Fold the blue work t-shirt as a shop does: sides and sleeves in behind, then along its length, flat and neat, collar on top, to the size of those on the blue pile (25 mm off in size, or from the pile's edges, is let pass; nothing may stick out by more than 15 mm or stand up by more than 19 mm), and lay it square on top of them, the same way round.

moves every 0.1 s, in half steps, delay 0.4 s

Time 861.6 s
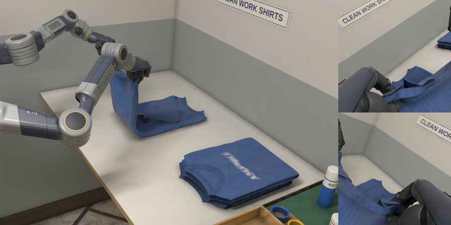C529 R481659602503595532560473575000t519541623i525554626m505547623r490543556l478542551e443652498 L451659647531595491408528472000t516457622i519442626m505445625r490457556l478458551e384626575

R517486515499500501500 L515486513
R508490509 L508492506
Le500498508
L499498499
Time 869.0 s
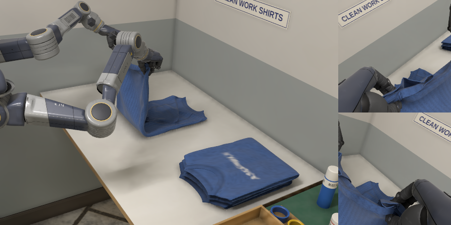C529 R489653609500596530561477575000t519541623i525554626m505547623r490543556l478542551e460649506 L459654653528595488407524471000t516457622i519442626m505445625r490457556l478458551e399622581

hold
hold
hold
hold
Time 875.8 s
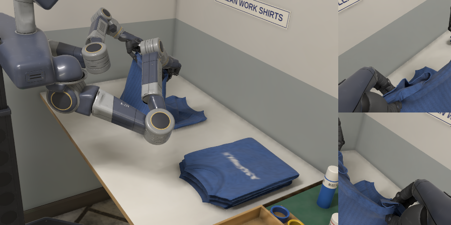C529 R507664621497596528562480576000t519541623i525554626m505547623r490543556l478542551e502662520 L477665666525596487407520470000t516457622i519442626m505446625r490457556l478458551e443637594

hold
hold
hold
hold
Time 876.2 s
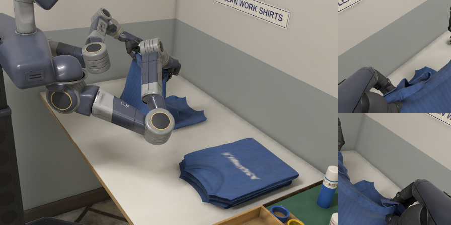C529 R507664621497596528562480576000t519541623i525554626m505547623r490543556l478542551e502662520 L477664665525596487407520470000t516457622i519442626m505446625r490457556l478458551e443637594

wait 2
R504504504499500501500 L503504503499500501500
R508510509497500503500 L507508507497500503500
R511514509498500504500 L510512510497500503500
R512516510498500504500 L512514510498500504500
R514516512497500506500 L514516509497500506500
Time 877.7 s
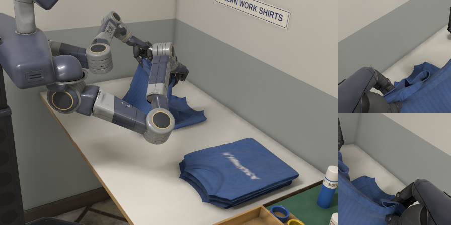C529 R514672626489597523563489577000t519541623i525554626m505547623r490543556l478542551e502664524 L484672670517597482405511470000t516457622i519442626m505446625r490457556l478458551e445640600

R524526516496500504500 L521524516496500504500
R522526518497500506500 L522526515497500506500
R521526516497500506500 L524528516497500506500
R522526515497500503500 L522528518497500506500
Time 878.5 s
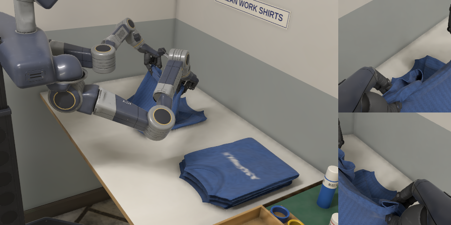C529 R524683633481597517564499577000t519541623i525554626m505547623r490543556l478542551e502665532 L494684677509597476405501470000t516457622i519442626m505446625r490457556l478458551e446644610

R519526515497500506500 L522526515497500506500
R521528513496502504500 L521526516497500506500
R521526513496502504500 L519526515496500504500
R518524513497500506500 L518524513496500504500e498502535
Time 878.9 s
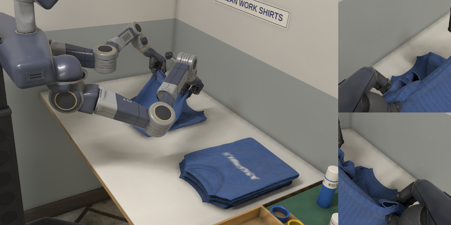C529 R529690636476596514563504577000t519541623i525554626m505547623r490543556l478542551e502665537 L499690681504596473405496469000t516457622i519442626m505446625r490457556l478458551e447646616

R518524513497500506500 L518522513498500504500
R518524513496500504500 L518520513498500504500
R517522512496500504500 L517522512497500506500
R515520510498500504500 L515522510496500504500
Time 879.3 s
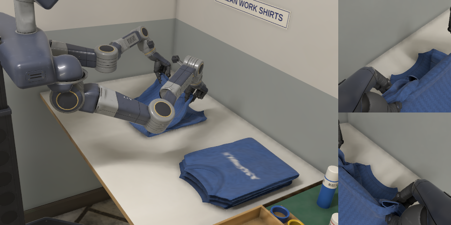C529 R534696639472595511564509577000t519541623i525554626m505547623r490543556l478542551e502664542 L504696684500595470405490470000t516457622i519442626m505446625r490457556l478458551e447649624

R515518510498500504500 L514520512497498503500
R514516509497500503500 L512516510499498501500
R511514509 L511516509499500501500
R510514507499500501500 L510514507500500503500
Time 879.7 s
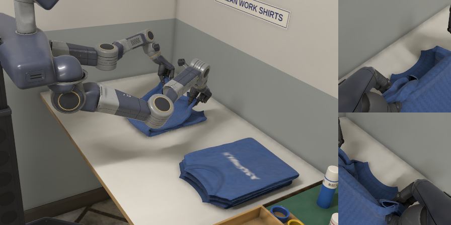C529 R538702642468594509563514576000t519541623i525554626m505547623r490543556l478542551e501664549 L508701687496594467406485470000t516457622i519442626m505446625r490457556l478458551e446649631

R510512507 L507512504500500503500
R504506504499502501500m499487491 L503506503499500501500
hold
Ri493478489
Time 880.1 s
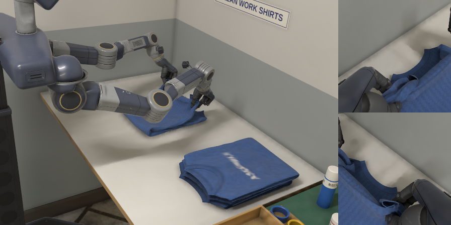C529 R542705644466594507562517576000t519541623i525554626m505547623r490543556l478542551e499662555 L511706689494594466406483470000t516457622i519442626m505446625r490457556l478458551e444651638

hold
Rm498486491
Ri493477489
hold
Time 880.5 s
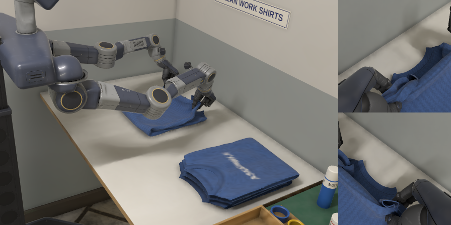C529 R543707646465593507563518576000t519541623i526554626m506547623r490543556l478542551e498661559 L512707690493593465406482470000t516457622i519442626m505446625r490457556l478458551e443652642

R496498496
Rt501534481
R497498497
hold
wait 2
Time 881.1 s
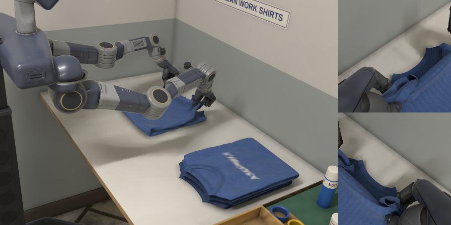C529 R543707645465594507563518576000t520541623i526554626m506547623r490543556l478542551e498661559 L512707690493593465406482470000t516457622i519442626m505446625r490457556l478458551e443652641

R492490494501498499500 L493492496501500499500
R486484491 L486484491503500497500
R483482488502500496500 L483480488502500496500
R482482487 L483480488502500496500
R481480488503500497500e506502475 L482480490503500497500
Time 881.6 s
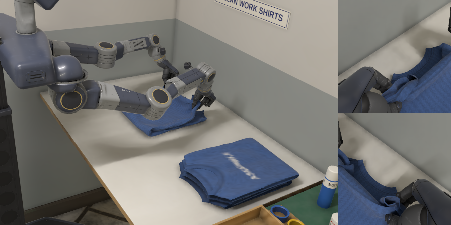C529 R543707645465593507563518576000t520541623i526554626m506546623r490543556l478542551e498661559 L512707690493593465406482470000t516457622i519442626m505446625r490457556l478458551e443652641

R479478489503500497500e507498472 L481480488503500497500
R479478487503500497500e505502473 L479478487502500496500
R478476485502500496500 L478476485502502496500
R478474485503500494500 L476474487503502497500
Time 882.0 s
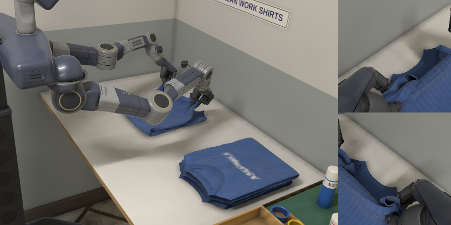C529 R540703643467594508563516576000t520541623i526554626m506546623r490543556l478542551e500663553 L510703688496594466406485470000t516457622i519442626m505446625r490457556l478458551e445651635

R476474487504500496500 L476474487503500497500e504484475
R476474487503500497500 L476474487503500494500e502488473
R475472485502500496500 L476472484503500494500e502494476
R474470484503500494500 L475472485504500496500e501492475
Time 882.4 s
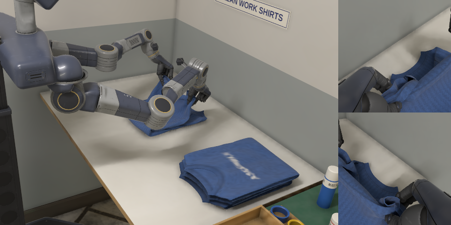C529 R536699641470595510563512576000t520541623i526554626m506546623r490543556l478542551e501663546 L506699685499595468405488470000t516457622i519442626m505446625r490457556l478458551e446649628

R474470484503500494500 L474472484503500494500e501486475
R474470484503498494500 L474470484503500494500e499488473
R472470485504498496500 L472470485502500496500
R471468484504500496500 L472466485503502494500
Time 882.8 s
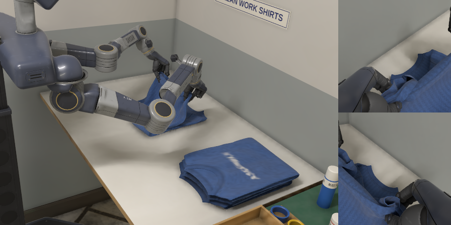C529 R532693638474596512564508577000t520541623i526554626m506546623r490543556l478542551e502664540 L502693682502596471405493469000t516457622i519442626m505446625r490457556l478458551e447647621

R471468484503500494500 L471466484504500493500
R472466482504500493500 L471468481503500494500
R471464481504500493500 L471468481503500494500
R469466482504500493500 L471466484506500495500
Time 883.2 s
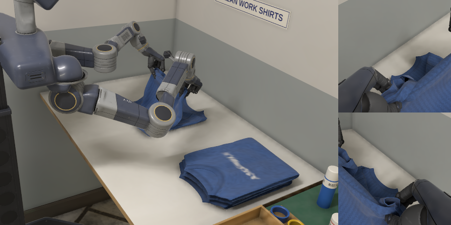C529 R527687634478596515564503577000t520541623i526554626m506546623r490543556l478542551e502664535 L496687679506596473405497469000t516457622i519442626m505446625r490457556l478458551e447644614

R469466485504500493500 L471464484504500493500
R469466482504500493500e502488482 L469466482504502493500e495482477
R468466481504500493500 L468466481504500493500
R468466481504500493500 L468466481503500494500
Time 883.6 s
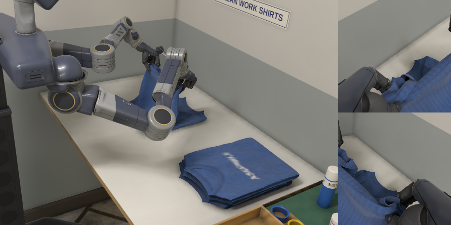C529 R521680630482597518564497577000t520541623i526554626m506546623r490543556l478542551e503664530 L491680675511597476405503469000t516457622i519442626m505446625r490457556l478458551e446642608

R468466481503498494500 L468468481503500494500
R468466481503498494500 L467468482504500493500
R465466481503500494500 L465466481504502493500
R465464481503500494500 L465464481503502494500
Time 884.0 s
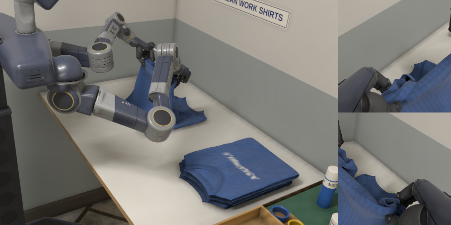C529 R515673627488597522564491576000t520541623i526554626m506546623r490543556l478542551e503663525 L485673671516597480405509469000t516457622i519442626m505446625r490457556l478458551e445639602

R465462481503500494500 L465464481502500496500e493482484
R464464479503500494500 L465464478503500494500e491480481
R464466479503500494500 L465466478504500496500e489480480
R464470479503500494500 L464470479504500496500e492490486
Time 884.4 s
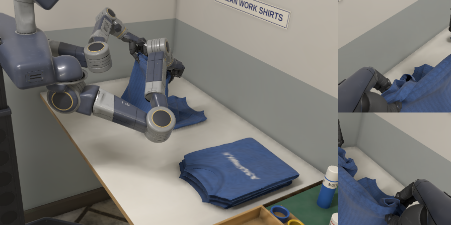C529 R508665622492597525563486576000t520541623i526554626m506546623r490543556l478542551e503661522 L478666667521596484406515470000t516457622i519442626m505446625r490457556l478458551e443637597

R464474479504500496500 L464474479503500494500e496504493
R464482479504500496500 L462484478502500496500e497512491
R462490478502498496500 L462492478502500496500e495506486
R457498475 L457498475e492498486
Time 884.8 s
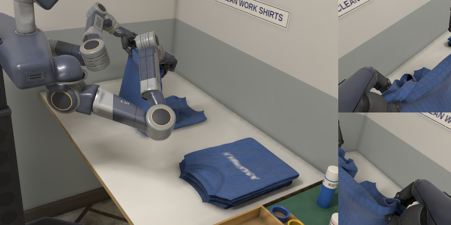C529 R501658618496596527562481576000t520541623i526554626m506546623r490543556l478542551e503658520 L471658662524596486407519470000t516457622i519442626m505446625r490457556l478458551e441633592

R453504473500500500500 L453502473
R454508475e498500486 L454508475
R460510478 L461512476
R475512485 L475512485
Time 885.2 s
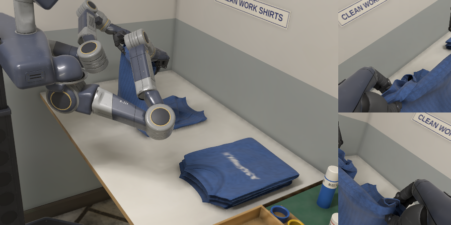C529 R494654613500595530562477575000t520541623i526554626m506546623r490543556l478542551e503656518 L464654658528595489407523470000t516457622i519442626m505446625r490457556l478458551e440634589

R490514495 L489514497
R508516509 L508516509e499494499
R522518518 L523518519e500490503
R530518524 L530518524e504496507
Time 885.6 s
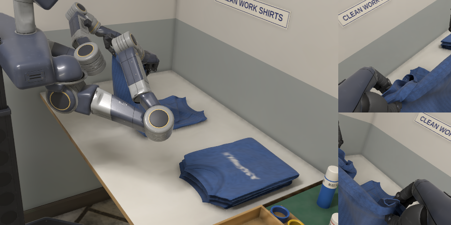C529 R485656607500595530562476575000t520541623i526554626m506546623r490543556l478542551e503656515 L455656652529595489408524470000t516457622i519442626m505446625r490457556l478458551e439635585

R533516524 L530516524e503492509
R529512522500500500500 L529514522500500500500e504494507
R525510518499500501500 L526510519499500501500e507500510
R522508518 L522508518500500503500e507502513
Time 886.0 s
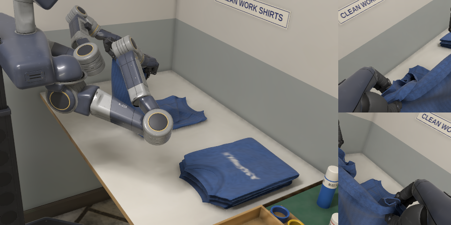C529 R487659608499595530562477575000t520541623i526554626m506546623r490543556l478542551e502659514 L457659653528595488407524471000t516457622i519442626m505446625r490457556l478458551e438635585

R522510518499500501500 L522508518500500503500e504492510
R522508518499500501500 L521508516499500501500e504490510
R521506516500500503500 L521506516499500501500e505494514
R519504515500500503500 L519506515499500501500
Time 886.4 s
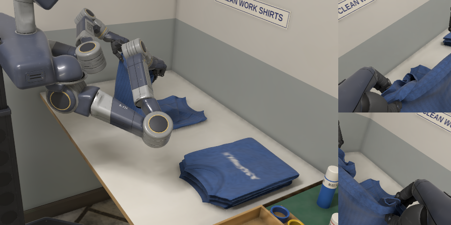C529 R494662613499596529562478576000t520541623i526554626m506546623r490543556l478542551e501662515 L464663658527595488407522471000t516457622i519442626m505446625r490457556l478458551e439634587

R518504513499500501500 L518504513499500501500
R517504512 L515504513
R514502512 L514502512
R507500507500502500500 L507500507500498500500
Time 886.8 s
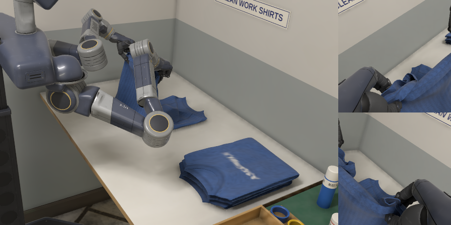C529 R499665616497596528562480576000t520541623i526554626m506546623r490543556l478542551e502662517 L469665661525596487407520471000t516457622i519442626m505446625r490457556l478458551e440633590

hold
R497498500500500500500 L497498500500500500500
hold
hold
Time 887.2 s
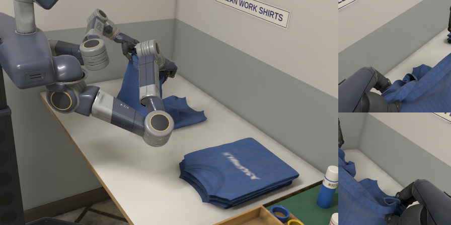C529 R503666619496596527562481576000t520541623i526554626m506546623r490543556l478542551e502663519 L473666664524596486406519471000t516457622i519442626m505446625r490457556l478458551e442633592

hold
R503504503499500501500 L501504504
R505510506 L505510506499500501500
R508514509497500503500 L510514507497500503500
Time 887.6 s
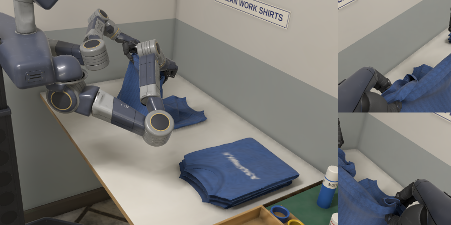C529 R504666620496596527562481576000t520541623i526554626m506546623r490543556l478542551e502662519 L473666664524596486406519470000t516457622i519442626m505446625r490457556l478458551e442633593

R511514509497500503500 L511516509497500503500
R512516510498500504500 L512516510498500504500
R512516510498500504500 L512516510498500504500
R514518512497500503500 L514518512497500503500
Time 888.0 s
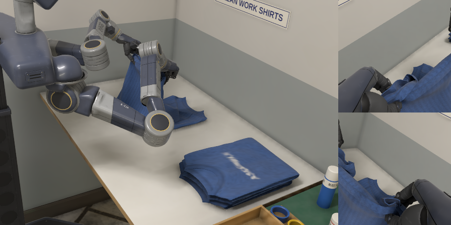C529 R505667620495596527563482576000t520541623i526554626m506546623r490543556l478542551e502663520 L475668665523596485406518470000t516457622i519442626m505446625r490457556l478458551e442634593

R517520512497500503500e501500507 L515520513497500503500e505502517
R517522512498500504500 L515522513497500506500
R517520512497500506500 L517522512497500506500
R517522515497500506500 L518522513498500504500
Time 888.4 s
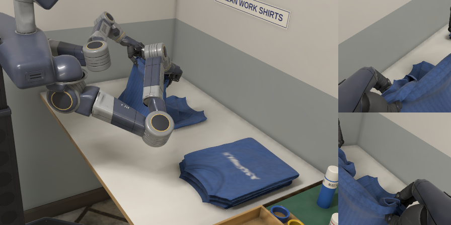C529 R508671623492597525563486576000t520541623i526554626m506546623r490543556l478542551e502664521 L478671667520597483406514470000t516457622i519442626m505446625r490457556l478458551e443636596

R519522515496500504500 L518524516497500503500
R519524515496500504500 L519524515496500504500
R519524515497500506500 L519524515497500506500
R519526515498500504500 L519526515497500506500
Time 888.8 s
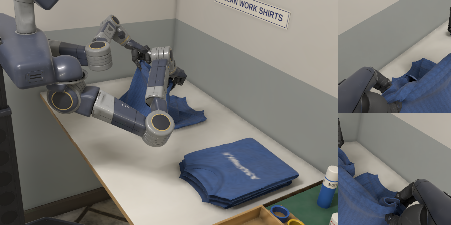C529 R512676625488597522563490577000t520541623i526554626m506546623r490543556l478542551e502665523 L482677670516597481405510470000t516457622i519442626m505446625r490457556l478458551e444637599

R519526515498500504500 L519526515497498506500
R519526515496502504500 L519526515497498506500
R521524513496502504500 L519526515497500506500e505508528
R521524516497500506500 L519526515496500504500e503504527
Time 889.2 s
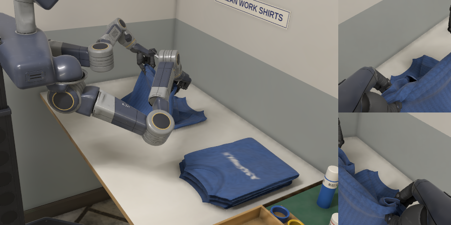C529 R517682629484597520564495577000t520541623i526554626m506546623r490543556l478542551e502666526 L487682673512597478405505470000t516457622i519442626m505446625r490457556l478458551e445640604

R519526515497500506500 L521524516497500503500
R519524515496500504500 L521524516498500504500
R521522513496500504500e501494521 L519524515497500506500
R519524515497500506500e502492523 L518524513496500504500
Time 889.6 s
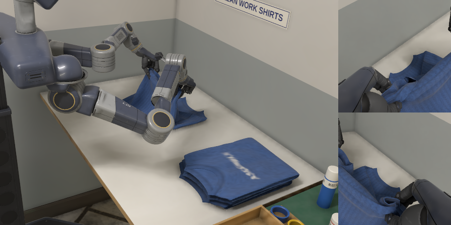C529 R522688632480597517564499577000t520541623i526554626m506546623r490543556l478542551e502667530 L491688677508597475405500469000t516457622i519442626m505446625r490457556l478458551e446642609

R519524515497500506500 L519524512496500504500
R518522513497500506500 L518524513497500506500
R519522512497500506500 L517522515497500506500
R517522512497500506500 L518520513497500506500
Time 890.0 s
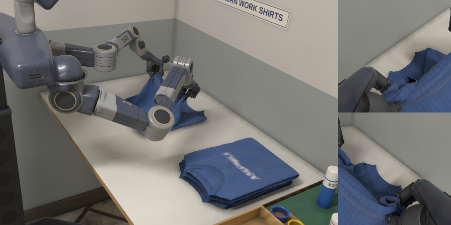C529 R526694635476596514564505577000t520541623i526554626m506546623r490543556l478542551e502667535 L496694680504596473405495469000t516457622i519442626m505446625r490457556l478458551e447644615

R515520513496500504500 L517520512497498506500
R515518510496502504500 L514520512497498506500
R514516509497502506500 L514518509496500504500
R514516509497500506500 L514516509496500504500
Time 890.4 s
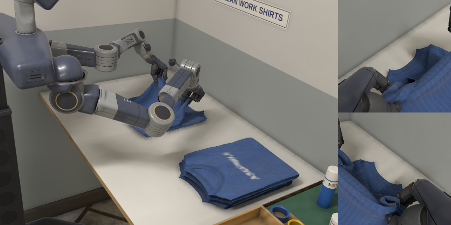C529 R531699638471595511563510577000t520541623i526554626m506546623r490543556l478542551e501666540 L500699683500595470405490470000t516457622i519442626m505446625r490457556l478458551e447647621

R511514509497500503500 L512514510497500503500
R510512507497500503500 L508512509498500504500
R508510506 L505510506
R503506503 L503506503
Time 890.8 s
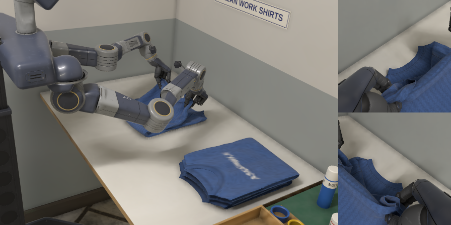C529 R534703641467594509563515576000t520541623i526554626m506546623r490543556l478542551e501666546 L504704685496594467406485470000t516457622i519442626m505446625r490457556l478458551e446649628

hold
hold
hold
hold
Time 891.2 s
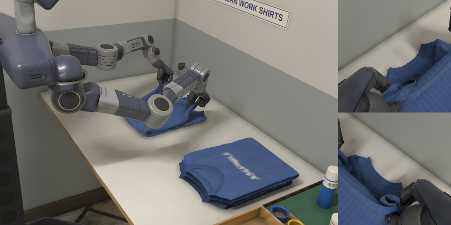C529 R537706642465594507562518576000t520541623i526554626m506546623r490543556l478542551e500665551 L506707687493594465406482470000t516457622i519442626m505446625r490457556l478458551e445650633

hold
R499502501499500501500 L501502501499500501500
R503504503 L503504503
R504506504499500501500 L504508504499500501500
R506508503499500501500 L506508503
R507510504 L507510504499500501500
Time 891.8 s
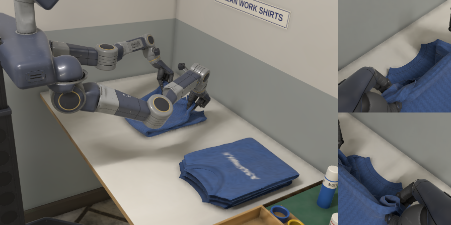C529 R537707642466594507563517576000t520541623i526554626m506546623r490543556l478542551e500665551 L507707687493594466406482470000t516457622i519442626m505446625r490457556l478458551e445651633

R505510506499500501500 L505510506
R505510506 L505510506499500501500
R504508504 L505508506
R506506503499500501500 L504506504
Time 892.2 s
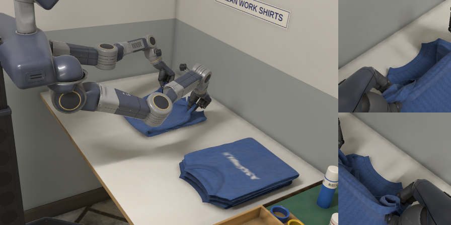C529 R538708643464593506562519576000t520541623i526554626m506546623r490543556l478542551e499664554 L508709688492593465406481470000t516457622i519442626m505446625r490457556l478458551e444651636

R504504502 L501506501
R500502500
L499500499500500500500
hold
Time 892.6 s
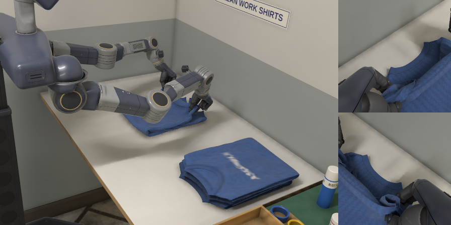C529 R540711645463593505562520576000t520541623i526554626m506546623r490543556l478542551e498663557 L510711689491593463407479471000t516457622i519442626m505446625r490457556l478458551e443652641

hold
hold
R496500498t500533482i492478490m498487492 Lt504471484m499517490
Rt498520491i495489495m499498497r500499502l500499501 Lt502484492i502513494m500507495r500501502l500501501
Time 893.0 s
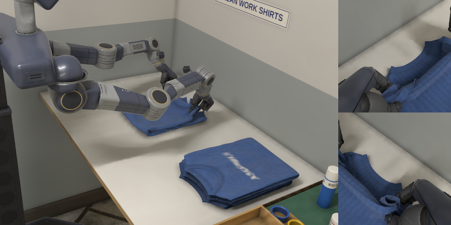C529 R541712645463593504562521576000t520541623i526554626m506546623r490543556l478542551e498662560 L511712690491593463407479471000t516457622i519442626m505446625r490457556l478458551e442653642

R499500501504500496500t496495500i499508500m500516502r500498506l501498505 L500498497503500497500t499508500i503496499m500490499r500502506l501502505
R500500503506500492500t495478502i499517499m500524502r500497507l500499506 L501498499504500493500t498523502i503484500m500483500r500503507
R501500501507500490500t495474502i499519499m501523502r500499507l500499504 L504500499506500489500t497527503i502482500m500480501r500501507l500501504
R500498503507500490500i499516499m501519501 L503500500507500490500t498522502e503498486
R500500503507500490500t499492499i499507499m500509500r500500502l500500502 L503500500507500490500t500508501i501495500m500494500r500500502l500500502
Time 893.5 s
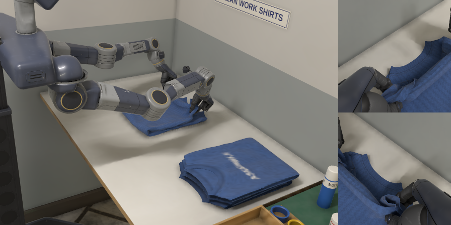C529 R541712645463593505562521576000t520541623i525555627m505547623r490542557l478541551e497662559 L511712690491593464407480470000t518457622i521442626m506445625r490458557l478459552e442653643

R501498501507500490500t500499500i500502500m500504500r500500502 L503498500506500489500t500501500r500500502
R500498503506500489500 L501500499507500490500m500501500l500500502
R501498504506500489500m500499500l501500501 L501498499507500490500t500499500
R501498504507500490500t500501500l501499501 L503498500507500490500
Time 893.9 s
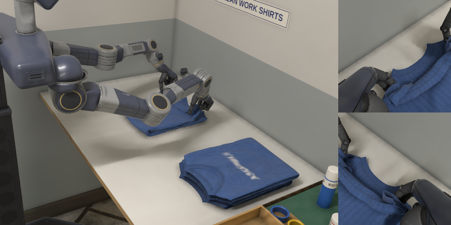C529 R542712646470595510563512577042t515518625i524575625m506574625r490540565l478540557e498665556 L512712690498595468406487470043t515483624i524424625m506424626r490460565l478460557e444653639

R500498503507500490500 L503498500506500489500l501501501
R501498501507500490500e502506490 L503498500506500489500
R501498501507500490500 L503498500507500490500
R501496504506500489500 L503496500506500492500
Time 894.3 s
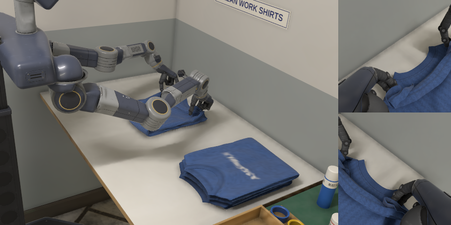C529 R543712647477596515564503577043t515518625i524576626m506576625r490540566l478540559e498668553 L514713691505596473405496469042t515482624i524425626m506425625r490460566l478460559e445653634

R500498503505500490500 L501496501506500492500
R500498503504500493500 L501498501506500492500
R500498503506500495500 L501500501504500493500
R501498501504500493500 L501500501503500494500
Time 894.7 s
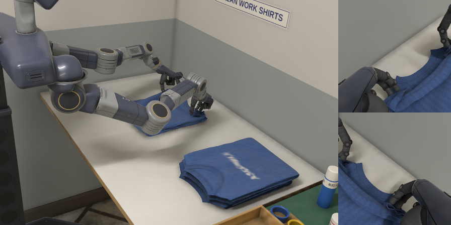C529 R544712648484597520564495577042t515518625i524576626m506575625r490540566l479539559e498670549 L515712691512597478405505469042t515482624i524425626m506425625r490460566l479461559e445654631

R501498501504500493500 L501498501504500493500
R503498503504500493500 L501498504504500493500
R504498502504500493500 L504498504504500493500
R506498503506500492500 L504498504506500492500
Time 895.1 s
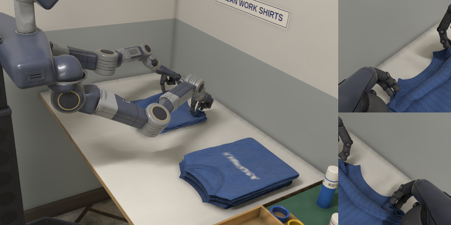C529 R545712649490597523563488577042t515518625i524576626m506575625r490540566l479539559e498672548 L516712692517597482405511470042t515482624i524425626m506425625r490460566l479461559e445655629

R506498503506500492500 L506496503505500490500
R507496504506500492500 L505496506505500490500e498500504
R507496504507500490500 L507498507507500490500e500498506
R508496506506500489500 L508496509507500490500
